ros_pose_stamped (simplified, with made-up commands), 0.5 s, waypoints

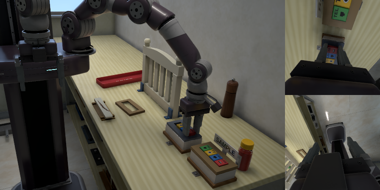R 348 21 265, 0 0 -100, 0 -100 0, 94. L 458 487 73, 0 0 -100, 0 -100 0, 33. Base. Camera 1109 -11 568, -82 38 -42, 40 91 5
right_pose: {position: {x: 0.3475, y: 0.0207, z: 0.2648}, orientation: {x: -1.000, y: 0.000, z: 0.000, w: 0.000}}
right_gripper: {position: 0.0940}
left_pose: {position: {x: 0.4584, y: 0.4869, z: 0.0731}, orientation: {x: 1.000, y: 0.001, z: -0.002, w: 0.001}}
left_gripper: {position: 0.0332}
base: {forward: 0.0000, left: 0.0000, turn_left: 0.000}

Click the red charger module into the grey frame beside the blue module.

right_pose: {position: {x: 0.3488, y: 0.0219, z: 0.2643}, orientation: {x: -1.000, y: 0.000, z: 0.001, w: -0.001}}
left_pose: {position: {x: 0.4567, y: 0.4865, z: 0.0608}, orientation: {x: 1.000, y: 0.001, z: -0.001, w: 0.003}}
left_gripper: {position: 0.0234}
